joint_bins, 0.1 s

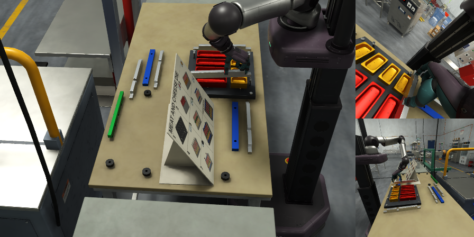R joints -42 84 -49 119 -116 -61 -62, 254 -67 960, 1 -1 -100, -100 -9 -1, 45, tips 15 4 125, 15 83 125, 6 45 63, -10 43 56, -22 42 51. Torso joints 933. Base. Camera 342 1354 2058, 9 -71 -70, -100 -9 -3

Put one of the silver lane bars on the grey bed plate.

129 130 132 126 131 129 130 80 128 128 128 128 128 128 128 128 128 128 128 128 128 128 128 128 128 128 128
